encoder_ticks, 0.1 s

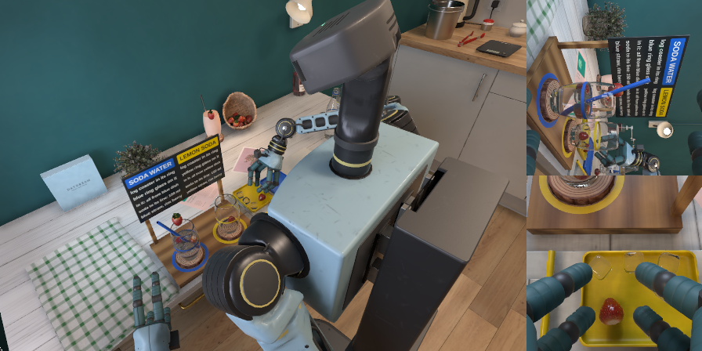R joints 50 63 -70 103 -79 55 -149, 452 -177 80, 7 60 -80, 99 -11 0, 29, tips 18 -23 131, 19 22 131, -19 22 131, -19 -23 131. L joints -42 -10 46 128 109 -72 89, 312 308 166, 86 -51 -7, 3 -8 100, 112, tips 19 66 131, 19 -66 131, -19 -66 131, -19 66 131. Torso joints 709. Base. Camera -126 384 823, 53 -54 -65, -73 -68 -4
2612,2770,1256,3216,1148,2670,355,29,18,-23,131,19,22,131,-19,22,131,-19,-23,131,1570,1937,2575,3508,3287,1225,3066,112,19,66,131,19,-66,131,-19,-66,131,-19,66,131,709,0,0,2048

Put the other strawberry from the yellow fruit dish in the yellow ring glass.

2612,2770,1256,3218,1147,2670,356,29,18,-23,131,19,23,131,-19,23,131,-19,-23,131,1570,1937,2575,3508,3287,1225,3066,112,19,66,131,19,-66,131,-19,-66,131,-19,66,131,709,0,0,2048
